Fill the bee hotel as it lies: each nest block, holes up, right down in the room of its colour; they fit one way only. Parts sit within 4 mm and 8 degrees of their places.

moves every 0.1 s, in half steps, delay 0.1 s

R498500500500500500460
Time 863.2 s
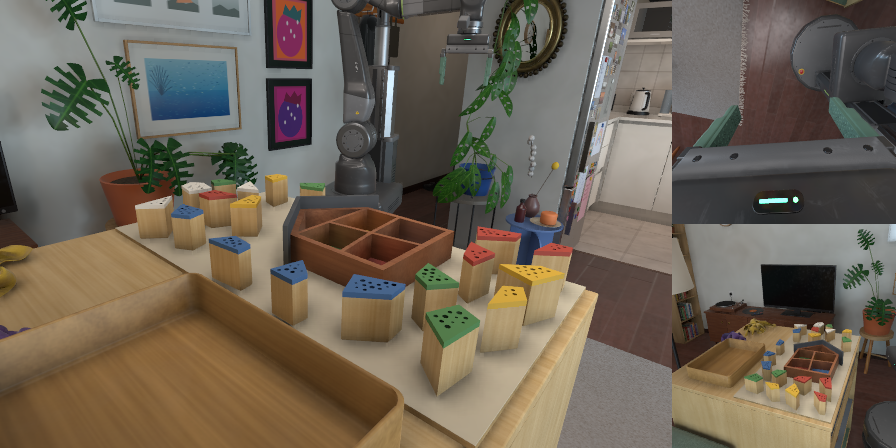C520 R590504565500600500408500539110e508442608

R490500494500500500460
R476500483500500500460
R449498466
R425498447500500500460
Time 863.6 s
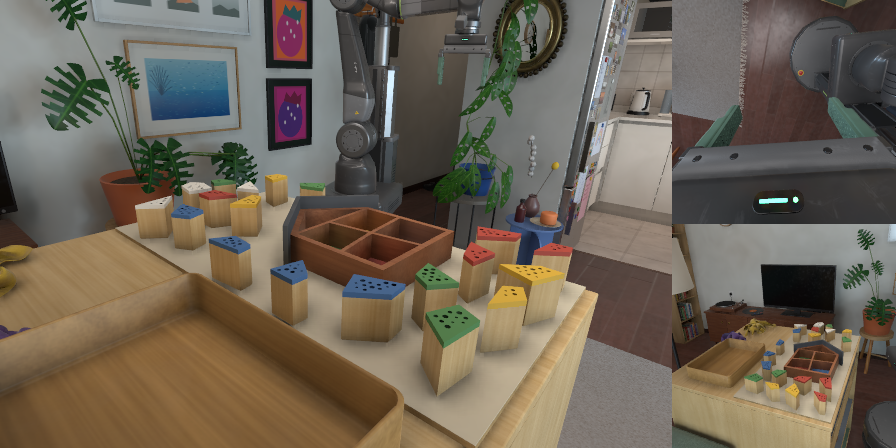C520 R587505563500600500408500539096e508442609

R408500437500502500479
R401500432
R398498429
R398500429
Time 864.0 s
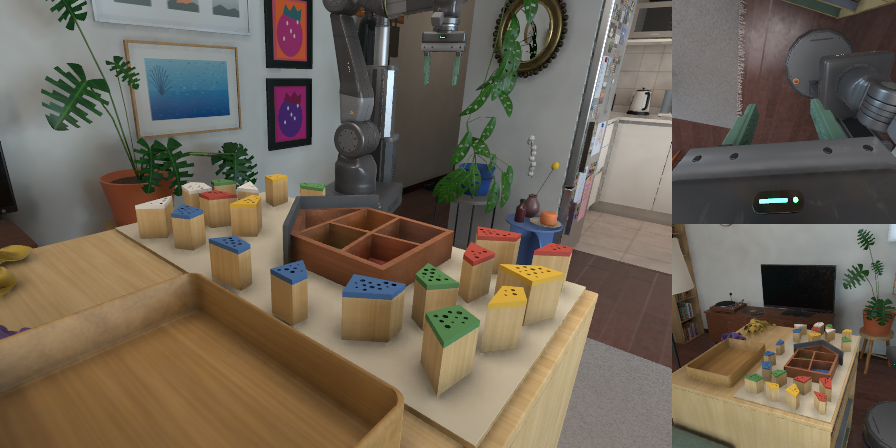C520 R567504549501600501408500540064e504443615

R398500429
R398500429498502502500
R397502427
R397502427
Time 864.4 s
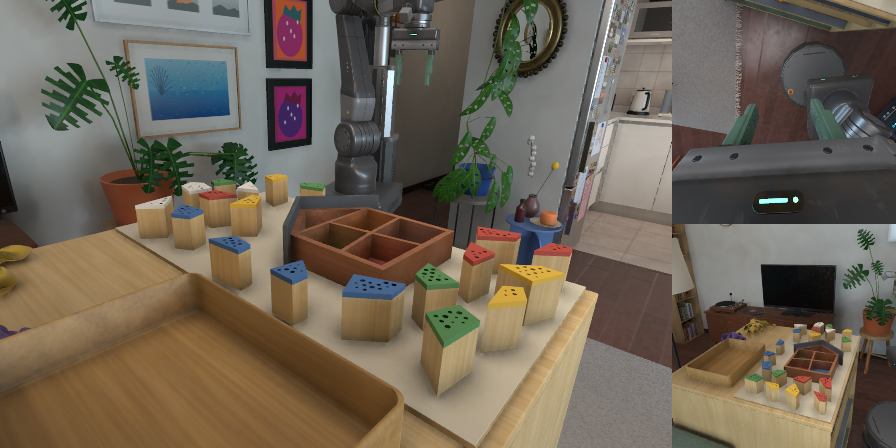C520 R543505532501600501409500540064e511442618

R396514427
R396532427498502502500
R398546429
R398554429
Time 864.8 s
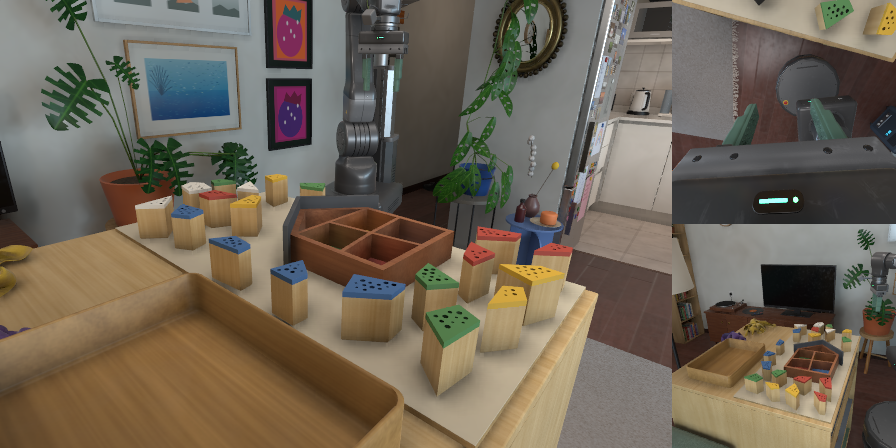C520 R521511516501600501409500541064e518442607

R398556429
R398558429498502500500
R398558429
R398558429
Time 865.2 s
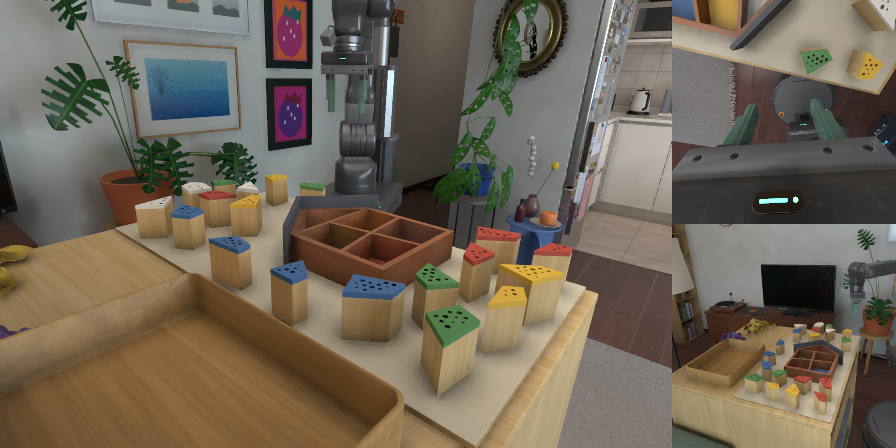C520 R502521502501600500409501542064e519442593

R397556427
R398558429498502502500
R398558431
R398558429
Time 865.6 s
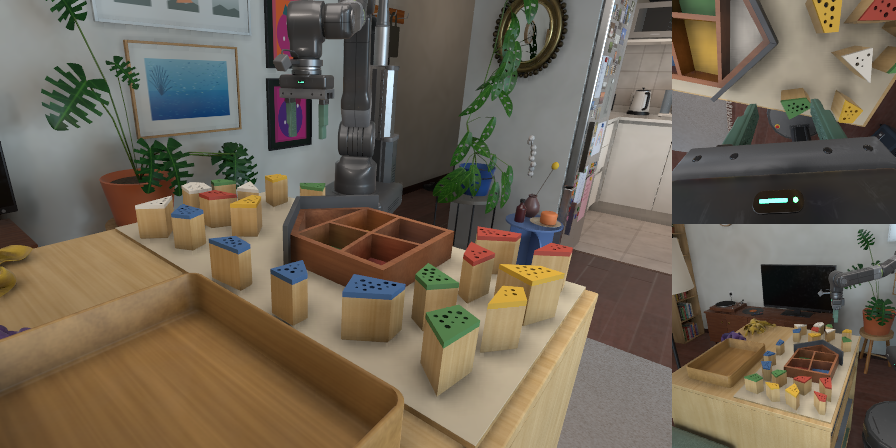C520 R480534487501600500410501543064e513447572

R400558430
R405558433
R423548448498502502500
R447538465
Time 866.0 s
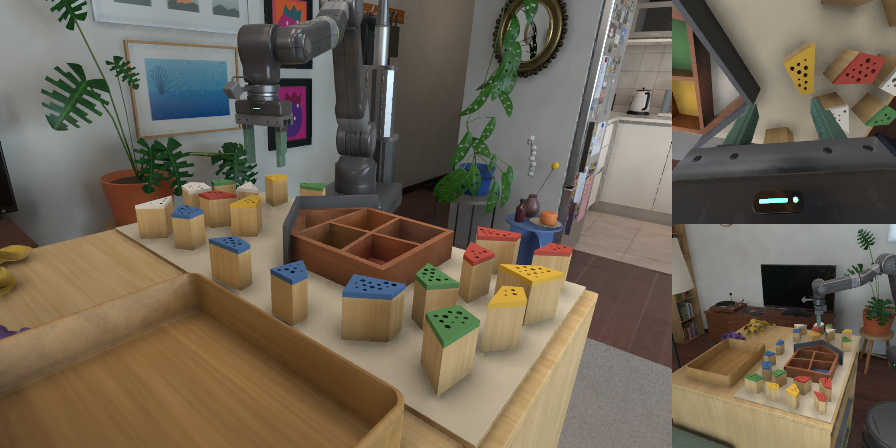C520 R460546472501600501410501543064e502457551

R473522479
R490508492
hold
hold
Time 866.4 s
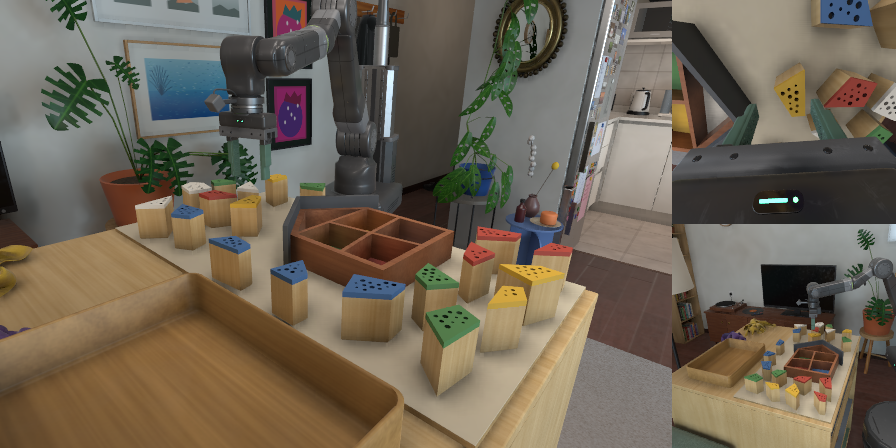C520 R454550468500600500410500544064e498462545

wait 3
R501498504
hold
hold
R500502502
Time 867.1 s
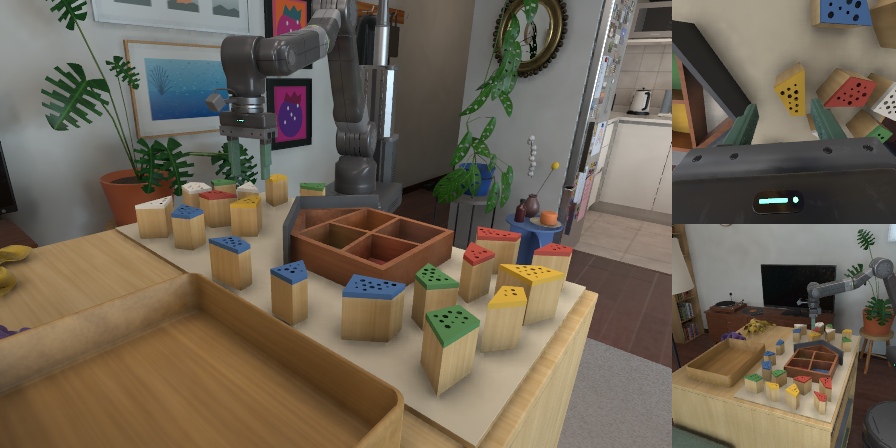C520 R454550468500600500410500544064e498462545

R496520501
R492542502
R490552502
R493548504
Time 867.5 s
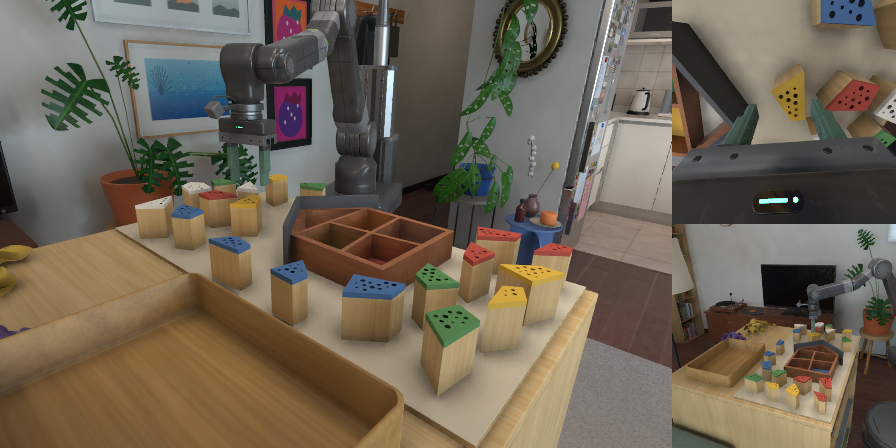C520 R453555468500600500410500544064e497464543

R497530503
hold
hold
hold
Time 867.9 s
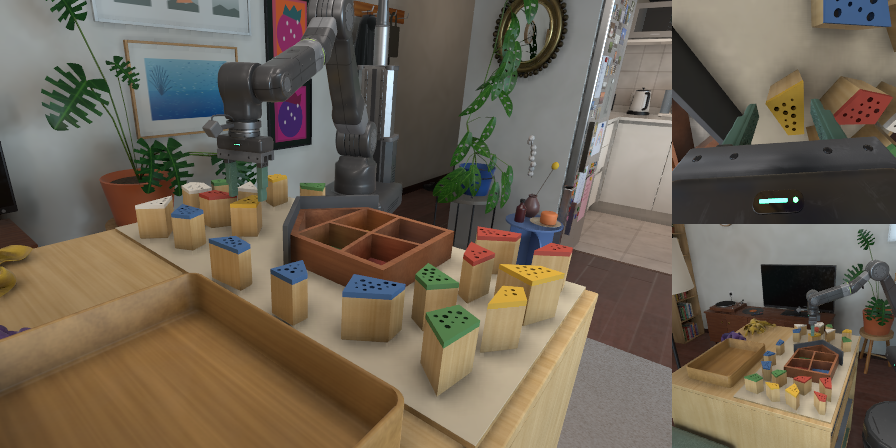C520 R452562468500600500410500544064e495466541

R500518502
R501534504
R500530502
R500512502
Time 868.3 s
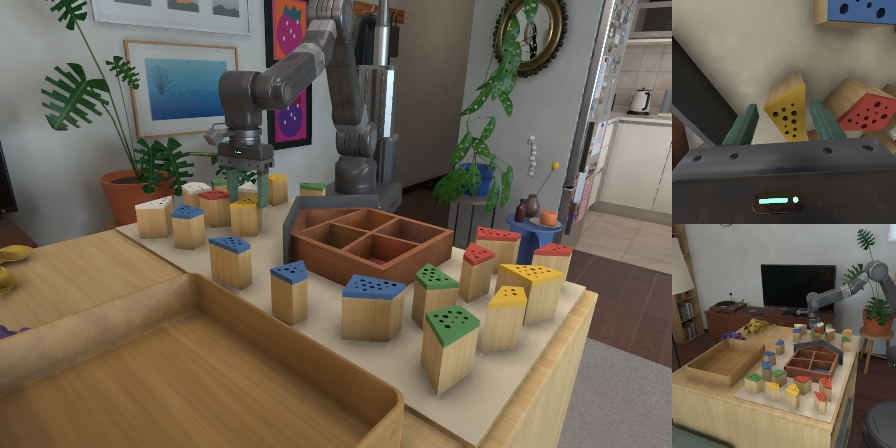C520 R452567468500600500410500544064e495467539

R500502502
hold
hold
R500498502500498500460
R500498502500498500460
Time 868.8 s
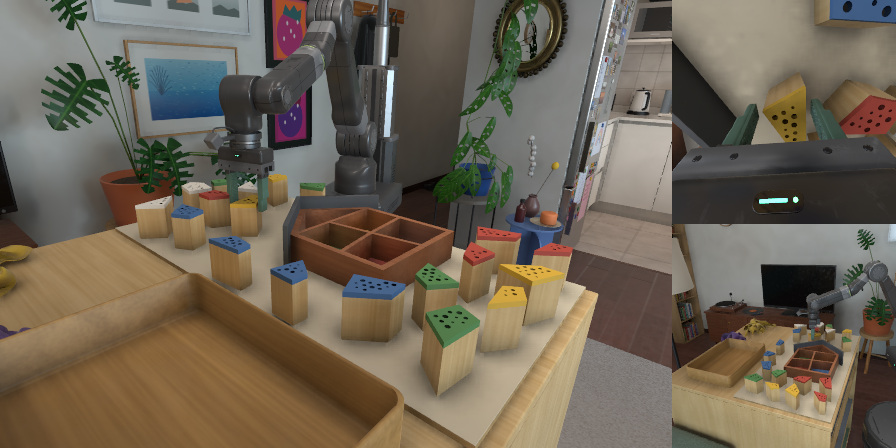C520 R452568468500600500410500544064e495467539

R500498502500500500460
hold
hold
R500500502500500500490
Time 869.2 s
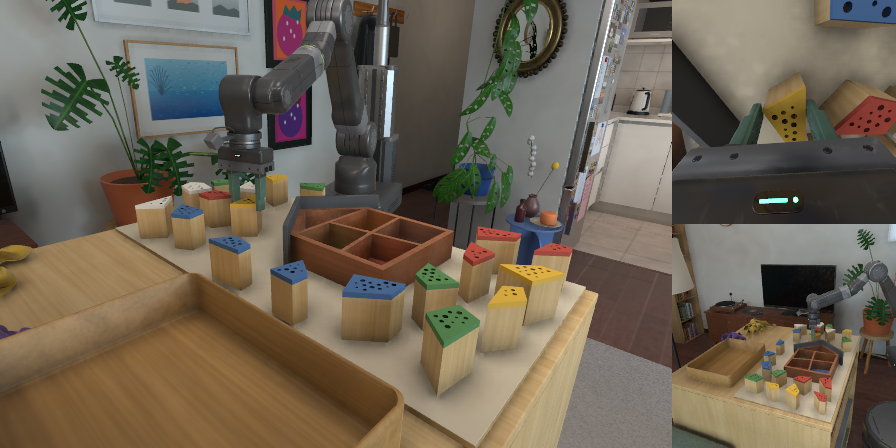C520 R452568468500600500410500543050e495467539

R500500502500500500490
R500500502500500500490
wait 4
R506476501
R516450498500502500500
R540422495500506500500
R564410492500510500500
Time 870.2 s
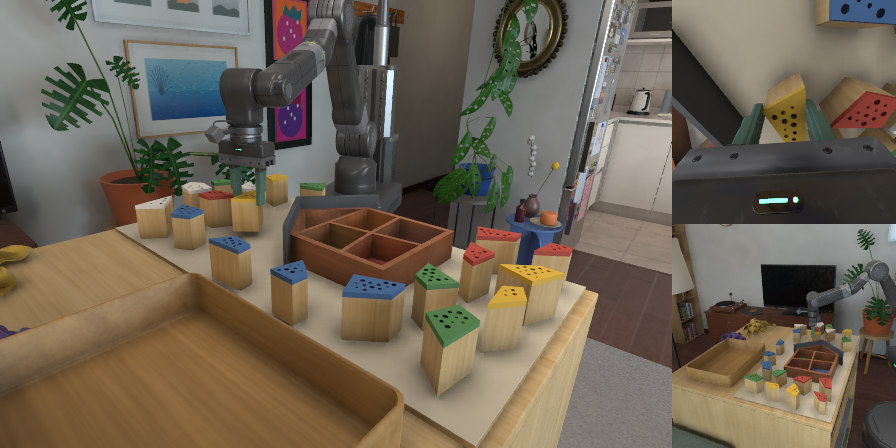C520 R453563468500600500410500544049e496465541

R581412488500512500500
R593424485500512500500
R603448483500514498500
R611470483500514498500
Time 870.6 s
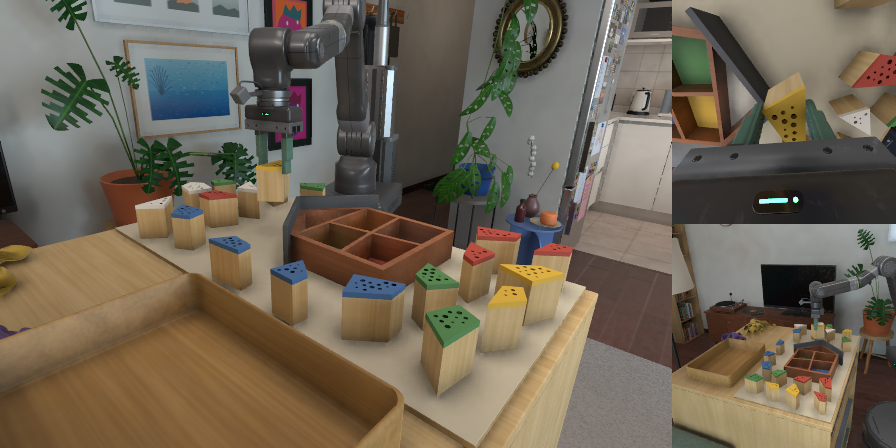C520 R470545465500600500414500551049e505459547

R615486482500516500500
R617496482500516500500
R613506483500516498500
R603512485500514498500
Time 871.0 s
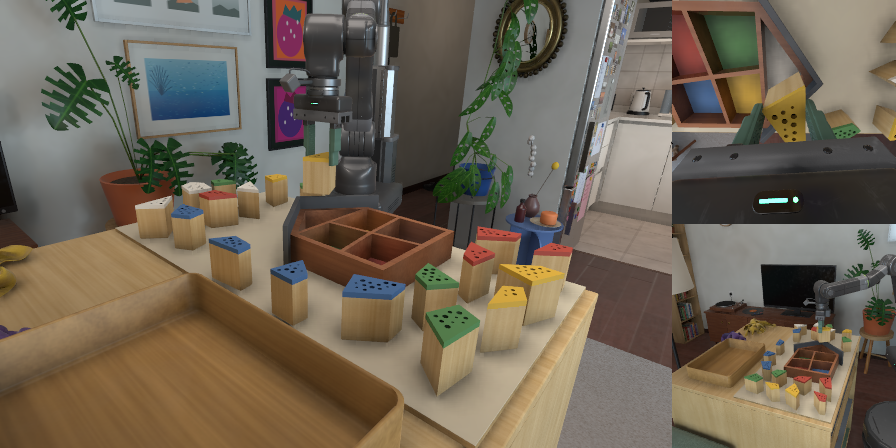C520 R495541461500600500421500561049e516458548

R577516489500510500500
R550516493500506500500
R522510499500504498500
R507502503
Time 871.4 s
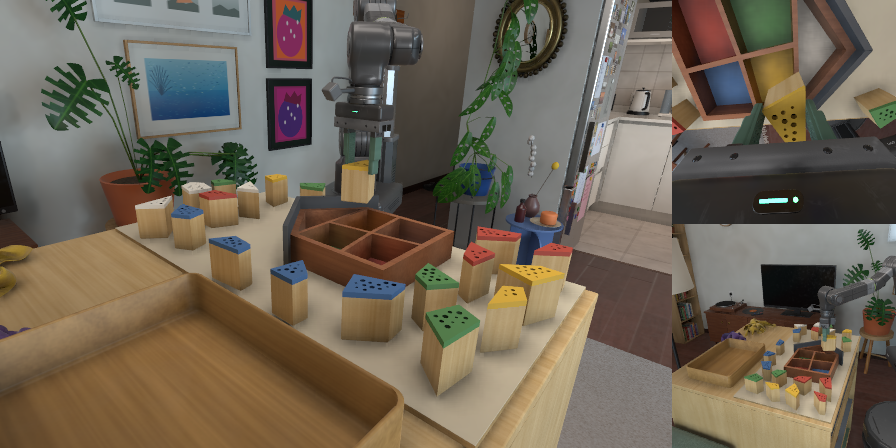C520 R513545458500600500426500567049e523459546

hold
R498496502
hold
hold
hold
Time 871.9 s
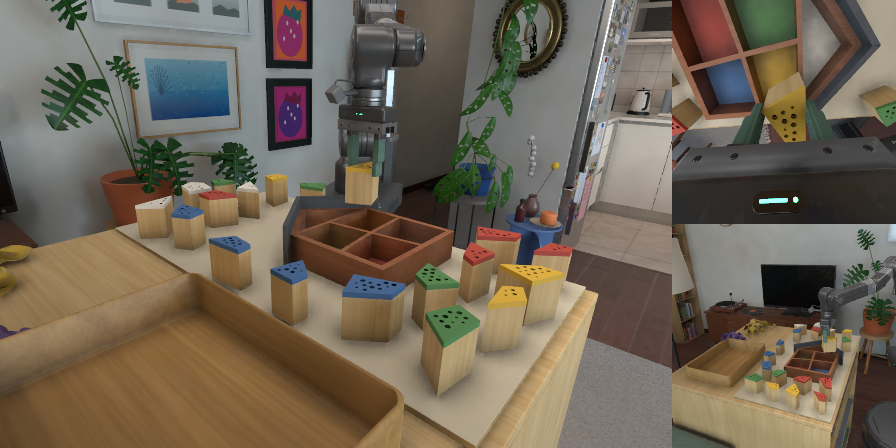C520 R514545458500600500426500568049e523459547

R497496503
hold
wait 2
R501518504
R501538504500498500500
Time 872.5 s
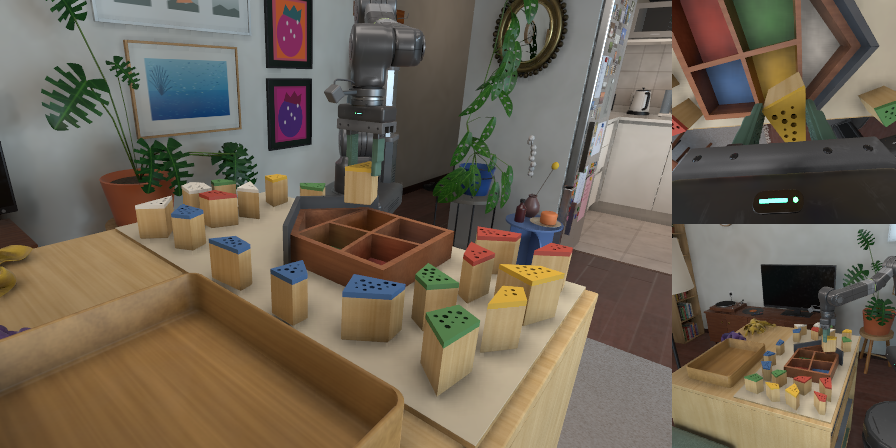C520 R513545458500600500426500568049e523459546

R500544502
R500540502
R499542504
R499546506
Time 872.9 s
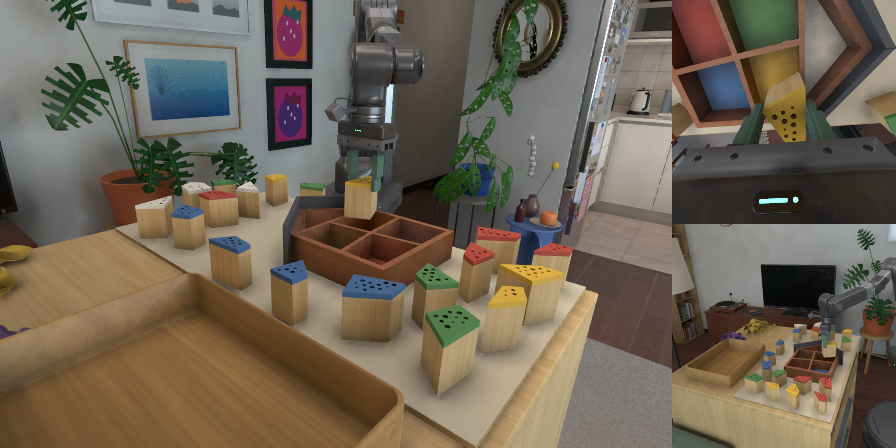C520 R513554458500600500426500567049e523461544

R499544506
R499536506
R499524504
R498514502
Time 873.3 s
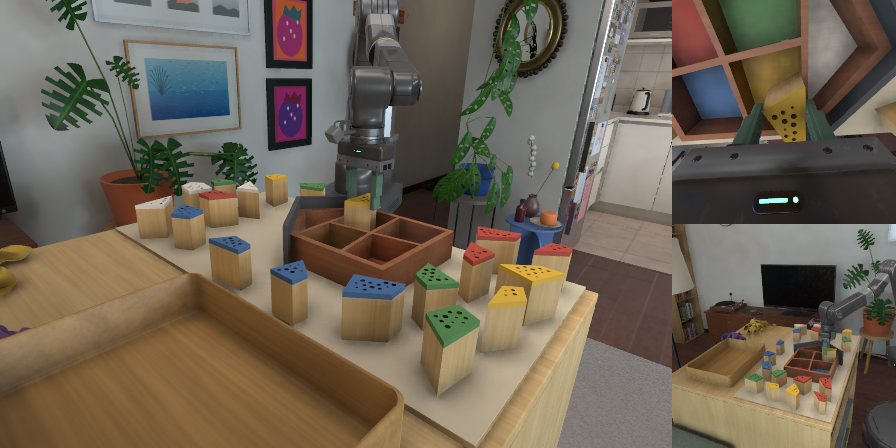C520 R513564459500600500426500567049e523463541

R498506502
hold
hold
R501500504500500500510
R501500504500500500505
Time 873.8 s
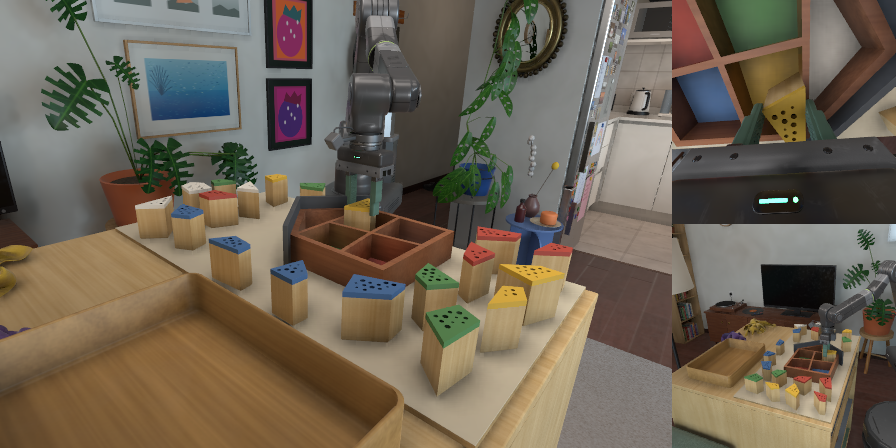C520 R513566459500600500426500567049e523463540

hold
hold
R498498502
hold
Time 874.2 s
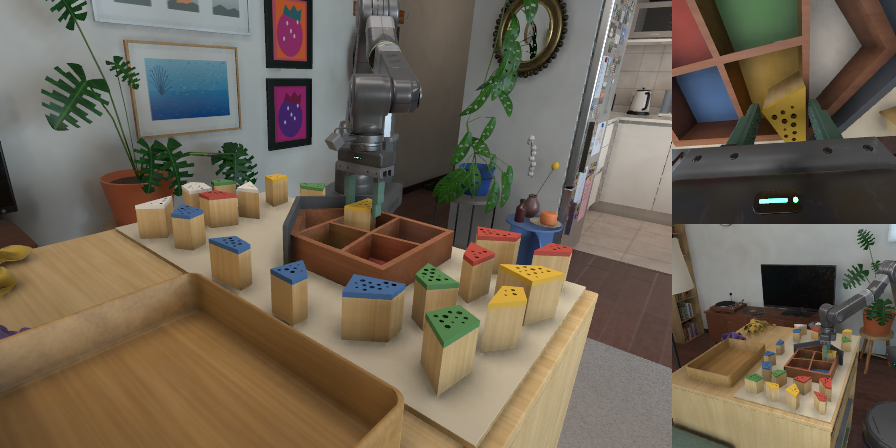C520 R514566459500600500426500567054e523463540

hold
hold
R500480502
R498460500
R488452503500498500500
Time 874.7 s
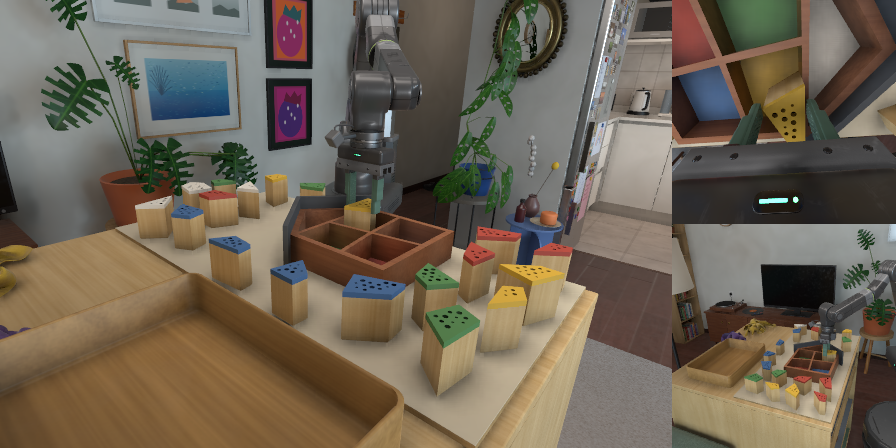C520 R513562459500600500426500567054e523462542

R474458502500494500515
R440474499500486500500
R407490496500478500500
R384498495500474500500
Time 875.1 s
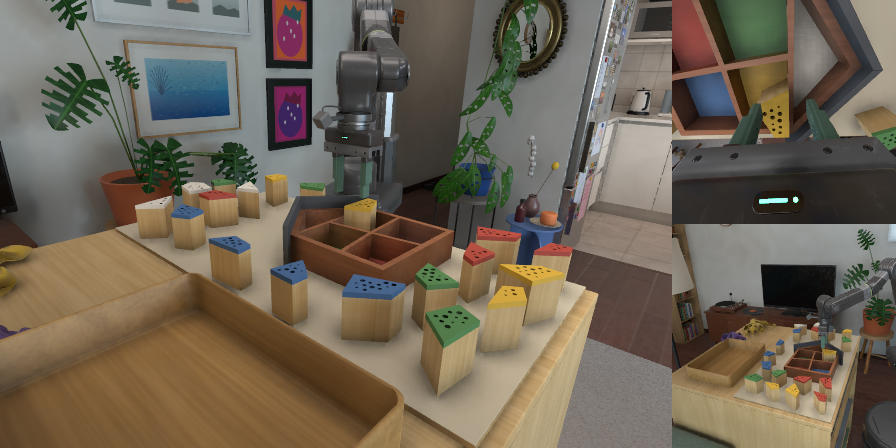C520 R504556459500600500421500561057e520461543

R374500495500472500500
R370498496498470500500
R370498494498470500500
R372498496500470502500
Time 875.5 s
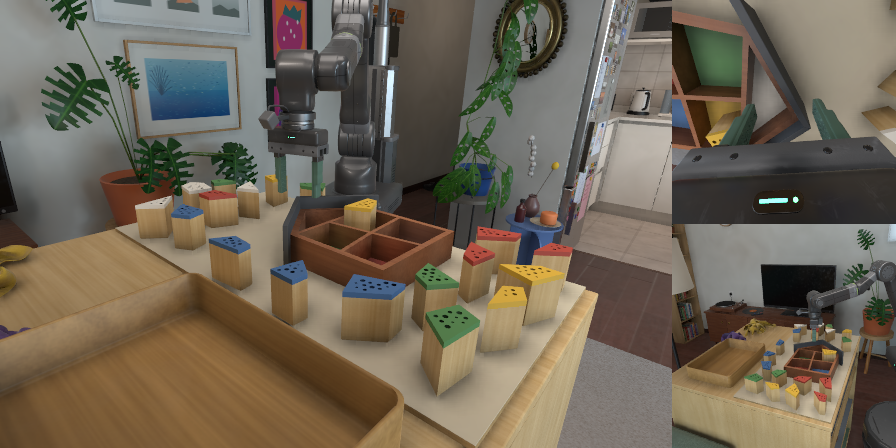C520 R477556457501600500409501542069e509465539

R372498494500470502500
R372498494500470502500
R370502496498470500500
R376512495498470500500
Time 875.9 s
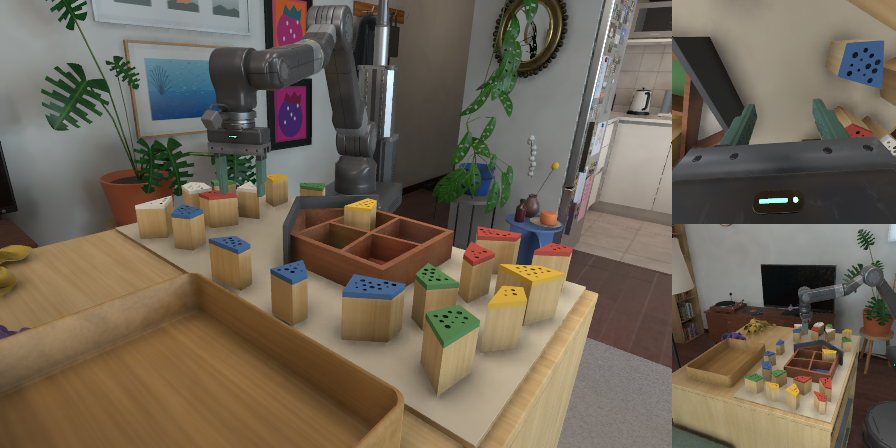C520 R445556455501600500402501518069e491475532

R386520495498472502500
R415526496500480502500
R447524500500488502500
R476514501
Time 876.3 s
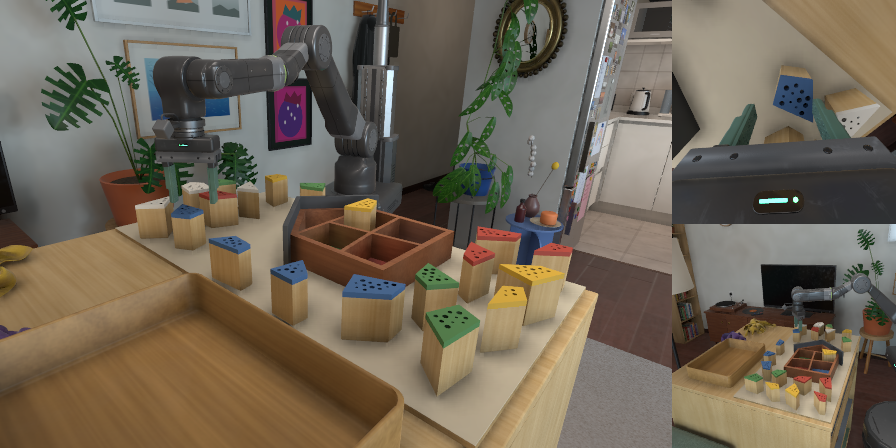C520 R427561454501600500400501503069e481484528

hold
hold
hold
hold
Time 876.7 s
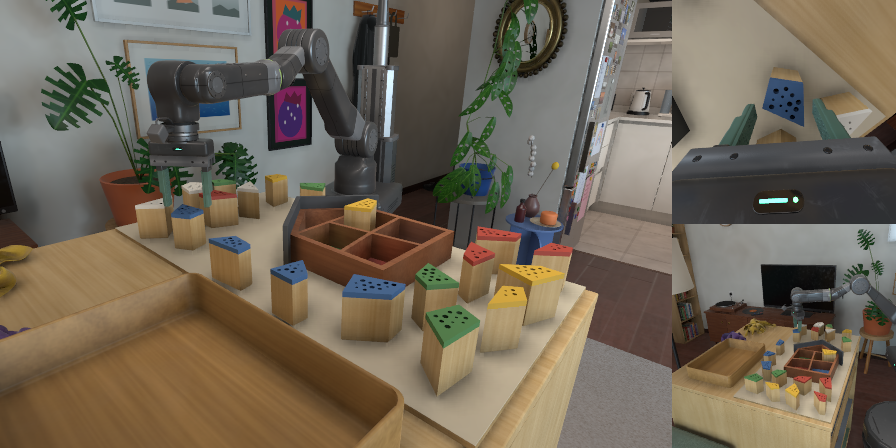C520 R425562454500600500400500502069e479486527

hold
R504498499
hold
hold
hold
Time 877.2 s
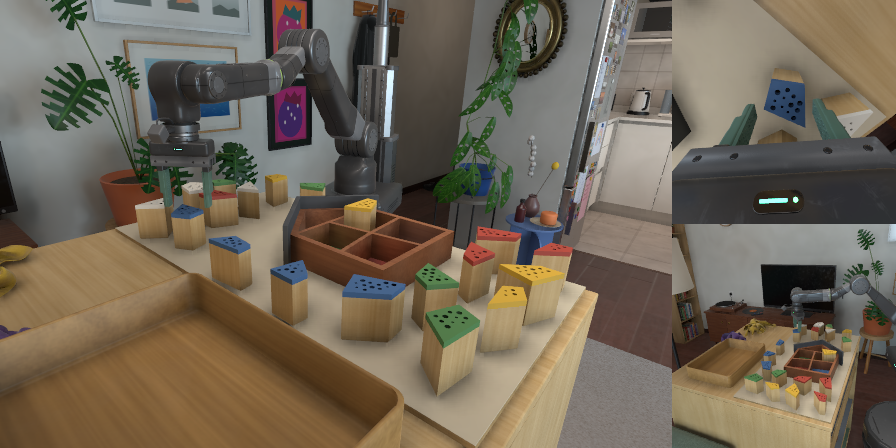C520 R425562453500600500400500502069e480486527

R503518503500498498500
R503534503
R501530504
R500512502
R500502502
